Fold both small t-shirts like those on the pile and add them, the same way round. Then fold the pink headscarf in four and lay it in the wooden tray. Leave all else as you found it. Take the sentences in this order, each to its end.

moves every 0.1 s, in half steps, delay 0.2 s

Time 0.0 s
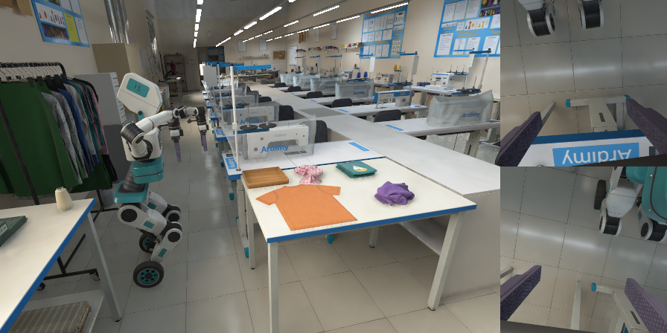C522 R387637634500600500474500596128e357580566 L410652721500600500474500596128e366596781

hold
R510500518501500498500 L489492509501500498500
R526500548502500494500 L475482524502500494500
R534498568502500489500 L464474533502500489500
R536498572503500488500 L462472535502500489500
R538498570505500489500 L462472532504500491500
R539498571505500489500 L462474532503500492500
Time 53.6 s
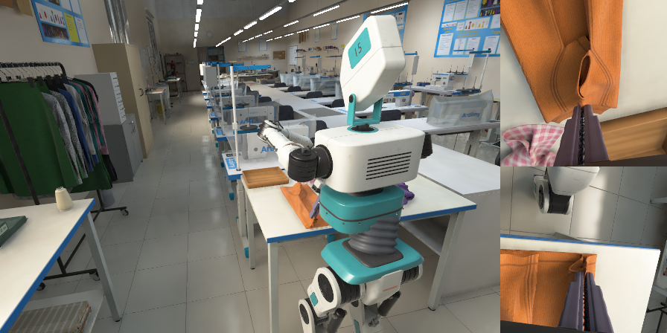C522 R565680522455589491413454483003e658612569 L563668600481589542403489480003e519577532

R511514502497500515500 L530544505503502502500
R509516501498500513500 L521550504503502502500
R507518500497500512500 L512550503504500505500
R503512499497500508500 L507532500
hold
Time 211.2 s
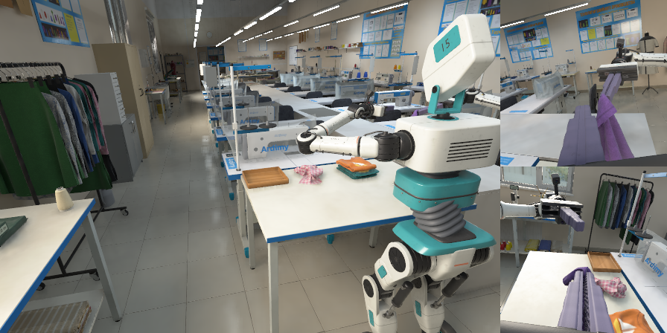C522 R718580609404528499499500600004e813576543 L681571604588506548548500412000e560592538

L500500500
hold
hold
hold
hold
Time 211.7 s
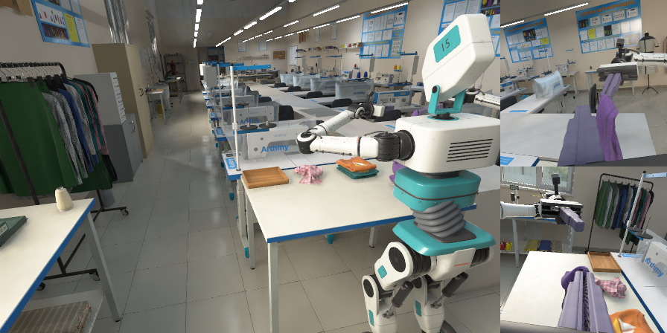C522 R718580609404528499499500600004e813576543 L681571604588506548548500412000e560592538

hold
hold
hold
hold
hold
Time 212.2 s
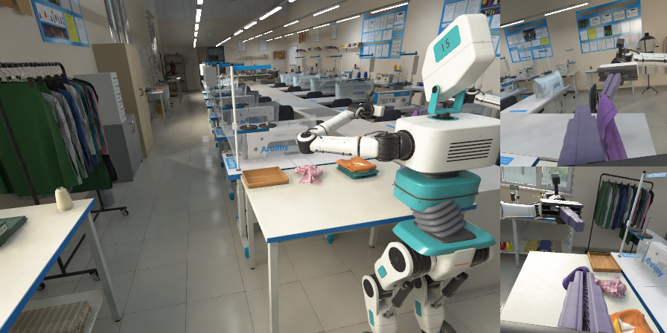C522 R718580609404528499499500600004e813576543 L681571604588506548548500412000e560592538

hold
hold
hold
hold
hold
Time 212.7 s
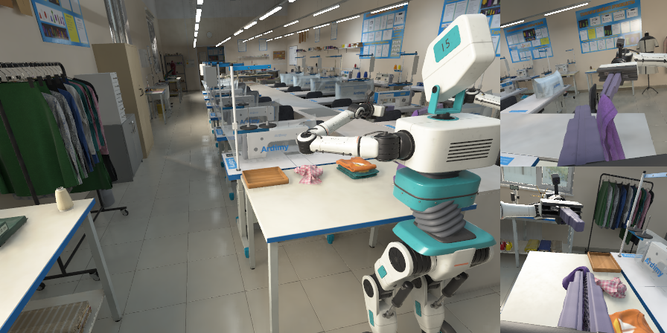C522 R718580609404528499499500600004e813576543 L681571604588506548548500412000e560592538

hold
hold
hold
hold
hold
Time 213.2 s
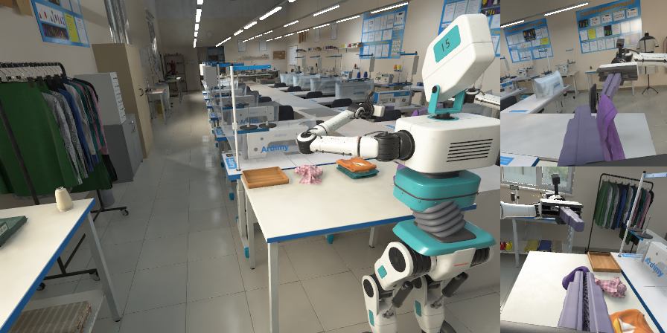C522 R718580609404528499499500600004e813576543 L681571604588506548548500412000e560592538

hold
hold
hold
hold
hold
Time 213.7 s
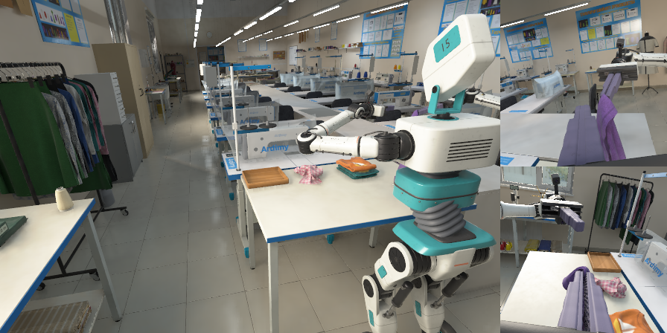C522 R718580609404528499499500600004e813576543 L681571604588506548548500412000e560592538

hold
hold
hold
hold
hold
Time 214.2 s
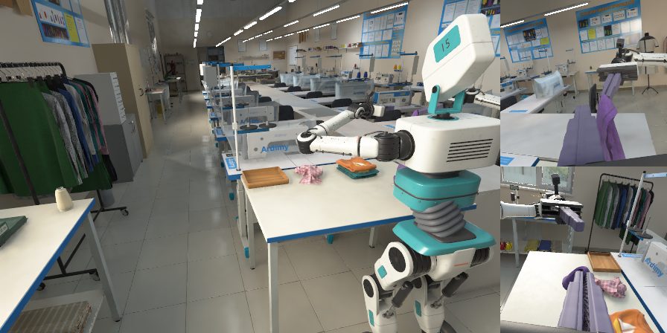C522 R718580609404528499499500600004e813576543 L681571604588506548548500412000e560592538

hold
hold
hold
hold
hold
